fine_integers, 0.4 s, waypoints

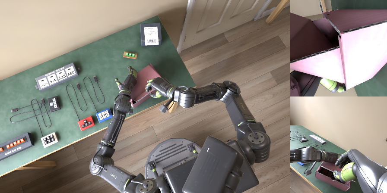R 442 39 231, 13 35 -93, 96 19 21, 13, tips 15 33 124, 21 61 125, 4 60 125, -13 61 122, -27 63 109. L 629 115 76, 86 18 -47, -20 98 0, 72, tips 15 -4 124, 21 -90 125, 4 -90 125, -13 -91 121, -27 -92 108. Base. Camera 146 178 1349, 25 -9 -96, -40 -91 -2
44197,3887,23135,-18446,-23335,-5557,1271,1514,3275,12440,2096,6054,12549,379,6040,12503,-1254,6142,12207,-2749,6328,10930,62917,11480,7635,-2050,20533,1297,7155,1506,-367,12375,2072,-9025,12541,424,-9018,12484,-1276,-9068,12134,-2743,-9215,10817,0,0,0

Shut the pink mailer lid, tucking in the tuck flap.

48070,4394,20812,-18439,-23083,-4771,1272,1492,3265,12419,2096,5995,12568,377,6038,12506,-1259,6168,12202,-2772,6308,10929,62875,11546,7321,-2010,20493,1308,7262,1606,-267,12475,2100,-9010,12549,427,-9022,12479,-1250,-9035,12149,-2772,-9190,10797,1,4,-1
